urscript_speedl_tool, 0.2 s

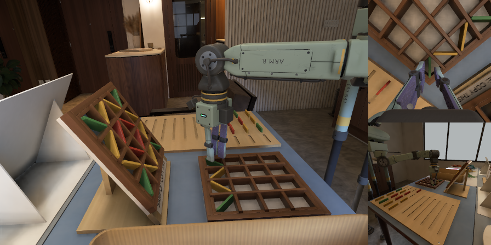R 66 305 518, 0 100 0, -69 0 -72, 21. Base. Camera 354, -2 38 92, 100 5 0

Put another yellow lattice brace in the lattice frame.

speedl(in_tool([-0.016, -0.083, -0.061, 0.00, 0.00, 0.44]), a=5)
rq_move(210)
set_base([0.000, 0.000, 0.00])
